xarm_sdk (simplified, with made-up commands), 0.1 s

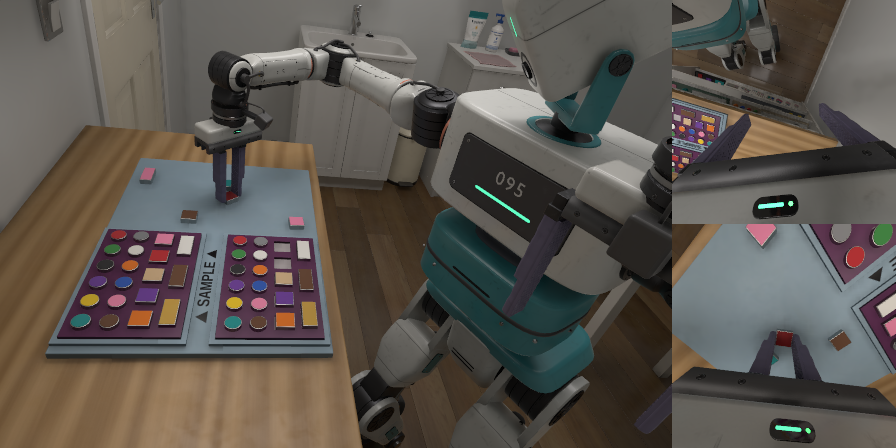R 364 -471 31, 0 0 -100, 97 25 0, 29. L 320 220 264, 0 0 -100, 0 100 0, 128. Base. Camera 690 287 562, -53 -62 -58, -82 55 15
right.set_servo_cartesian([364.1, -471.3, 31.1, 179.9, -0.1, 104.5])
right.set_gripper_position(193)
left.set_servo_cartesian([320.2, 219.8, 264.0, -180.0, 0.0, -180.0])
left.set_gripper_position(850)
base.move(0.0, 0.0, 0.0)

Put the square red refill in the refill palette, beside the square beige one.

right.set_servo_cartesian([363.9, -469.9, 40.1, 179.9, 0.0, 104.4])
right.set_gripper_position(127)
left.set_servo_cartesian([320.5, 219.9, 263.9, -180.0, 0.0, -180.0])
